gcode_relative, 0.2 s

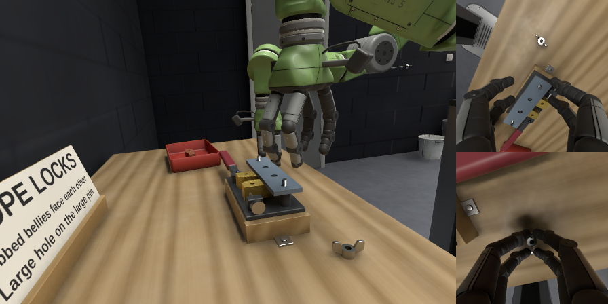R 464 -171 882, 0 -1 -100, -26 -96 1, 2, tips 18 -9 147, 18 9 147, -18 10 147, -18 -10 147. L 510 93 991, 0 -1 -100, 87 50 0, 58, tips 19 37 147, 18 -37 147, -18 -37 146, -18 38 147. Base. Camera 690 439 1100, -18 -95 -27, -98 21 -7

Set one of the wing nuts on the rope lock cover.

T1 G91 G1 X0.6 Y0.0 Z0.1 A0.0 B0.0 C0.0 S0.2
T1 M100 (thumb) 0.0 -2.4 -0.7
T1 M100 (index) 0.0 2.4 -0.6
T1 M100 (middle) 0.0 -3.9 0.1
T1 M100 (ring) 0.0 2.9 0.1
T2 G91 G1 X-9.1 Y34.4 Z-0.8 A-0.2 B0.2 C15.2 S58.4
